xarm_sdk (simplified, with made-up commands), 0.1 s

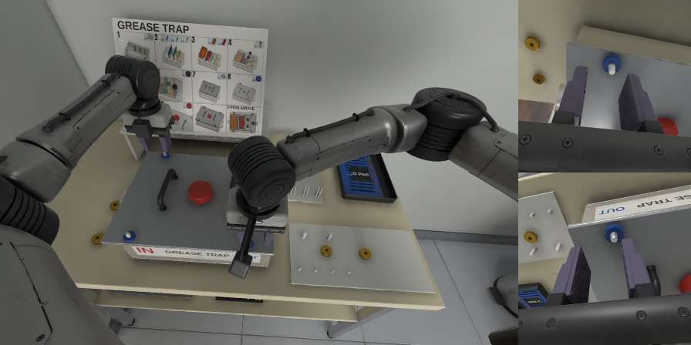R 336 171 205, 0 0 -100, 21 98 0, 36. L 612 377 204, 0 0 -100, -21 -98 0, 36. Base. Camera 128 222 615, 65 -15 -75, -17 -98 6
right.set_servo_cartesian([335.5, 171.3, 204.7, 179.8, -0.1, 168.0])
right.set_gripper_position(324)
left.set_servo_cartesian([612.5, 377.1, 204.0, -180.0, -0.1, -12.0])
left.set_gripper_position(324)
base.move(0.0, 0.0, 0.0)

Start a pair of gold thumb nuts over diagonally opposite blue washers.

right.set_servo_cartesian([339.0, 122.7, 209.7, 180.0, -0.2, 167.9])
right.set_gripper_position(396)
left.set_servo_cartesian([603.3, 417.7, 210.0, -180.0, -0.1, -12.0])
left.set_gripper_position(396)
